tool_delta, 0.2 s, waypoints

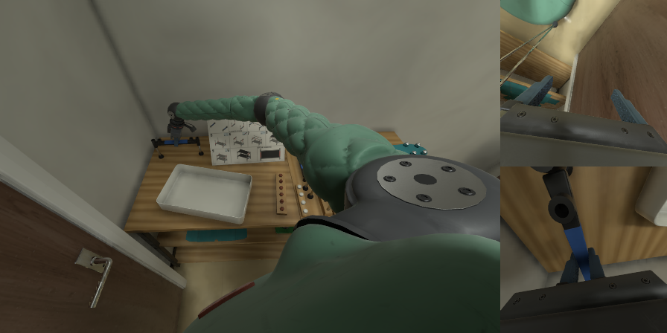R -409 748 799, -29 96 -3, 11 0 -99, 18. L -294 956 -186, -25 87 42, -90 -5 -44, 110. Base. Head -38 50. Camera 1652, 0 77 64, 100 0 0

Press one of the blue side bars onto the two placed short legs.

R501500502500500500482 L500500500 B500500500 E501500
